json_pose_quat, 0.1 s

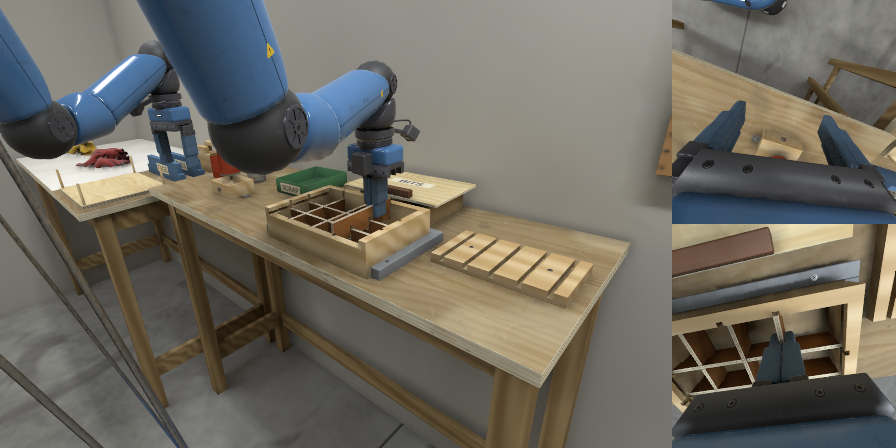R 533 -155 914, 0 0 -100, -20 -98 0, 5. L 467 344 982, 0 0 -100, 0 100 0, 94. Base. Camera -67 -489 1172, 75 54 -38, 56 -83 -6
{"right": {"position": [0.533, -0.155, 0.914], "rotation": [0.001, 0.995, -0.101, 0.000], "gripper": 0.005}, "left": {"position": [0.467, 0.344, 0.982], "rotation": [0.000, 0.000, 1.000, 0.000], "gripper": 0.094}, "base": [0.000, 0.000, 0.000]}

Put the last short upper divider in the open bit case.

{"right": {"position": [0.533, -0.155, 0.902], "gripper": 0.000}}
